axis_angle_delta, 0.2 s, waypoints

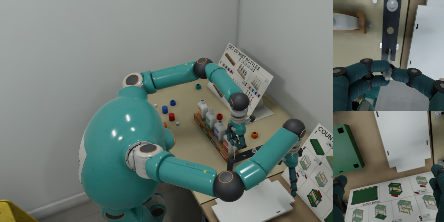R 551 -329 1031, 0 -1 -100, 0 100 -1, 126, tips 0 -75 146, 12 74 147, -12 74 147. L 437 -107 1009, -1 3 -100, 23 -97 -3, 1, tips 0 12 129, 12 -6 130, -12 -6 130. Base. Camera 52 -1117 2078, 8 77 -63, 98 -17 -8

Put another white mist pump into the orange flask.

right position: 0.0 0.0 0.0; index: 0.0 0.0 0.0; middle: 0.0 0.0 0.0
left position: 0.0 0.1 4.4; rotation: 0.84 0.50 0.23 0.1; gripper: 0.0; thumb: 0.0 -0.3 -0.2; index: 0.0 0.4 -0.2; middle: 0.0 0.3 -0.2
base: 0.0 0.0 0.0
